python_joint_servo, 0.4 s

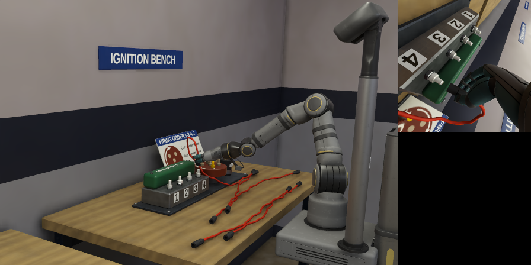R joints 64 25 57 119 -45 -26 -66, 601 -48 149, 88 -36 -31, 38 93 0, 13, tips 12 25 105, 19 49 106, 3 51 106. Torso joints 525. Base. Camera -278 1508 556, 49 -86 -16, -87 -50 3
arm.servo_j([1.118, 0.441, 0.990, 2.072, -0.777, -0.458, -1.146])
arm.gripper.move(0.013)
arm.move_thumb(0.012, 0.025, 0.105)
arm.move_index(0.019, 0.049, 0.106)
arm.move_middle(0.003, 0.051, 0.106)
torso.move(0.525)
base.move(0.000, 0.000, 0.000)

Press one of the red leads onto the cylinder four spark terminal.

arm.servo_j([1.119, 0.438, 0.991, 2.074, -0.775, -0.459, -1.146])
arm.gripper.move(0.000)
arm.move_thumb(0.015, 0.046, 0.097)
arm.move_index(0.017, 0.035, 0.100)
arm.move_middle(0.003, 0.044, 0.103)
